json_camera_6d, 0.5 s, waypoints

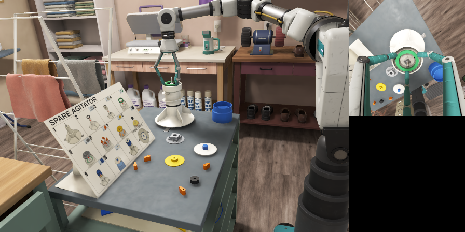R -13 -163 1301, 6 91 40, 100 -8 2, 64, tips 0 -37 199, 34 19 200, -33 20 200. Base. Camera 586, -7 -91 -41
{"arm": {"position": [-0.013, -0.163, 1.301], "rotation": [-0.053, -0.402, 0.914, 0.997, -0.081, 0.022], "gripper": 0.064, "thumb": [0.000, -0.037, 0.199], "index": [0.034, 0.019, 0.200], "middle": [-0.033, 0.020, 0.200]}, "base": [0.000, 0.000, 0.000]}

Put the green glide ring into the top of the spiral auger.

{"arm": {"position": [-0.015, -0.185, 1.291], "rotation": [-0.053, -0.402, 0.914, 0.997, -0.081, 0.022], "gripper": 0.066, "thumb": [0.000, -0.039, 0.199], "index": [0.035, 0.020, 0.200], "middle": [-0.034, 0.021, 0.200]}, "base": [0.000, 0.000, 0.000]}
